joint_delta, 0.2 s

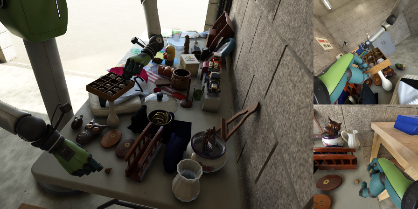R joints 47 43 -58 64 79 -31 26, 688 -279 87, 8 54 -84, 99 -16 -1, 22, tips 16 21 106, 17 73 107, 6 43 75, -10 40 66, -21 39 60. L joints 96 32 -135 81 28 44 61, 545 48 206, -7 -56 -83, -16 83 -54, 0, tips 15 -40 124, 25 -55 126, 7 -55 125, -10 -43 55, -22 -42 51. Camera 1095 -555 671, -44 68 -59, 82 57 4

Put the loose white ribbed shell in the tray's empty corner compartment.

R480460500440521539452501t501499500m500500499r500500500l500500500 L499501501499501502499499t502484495i497511495m499509495r500500500l500500500
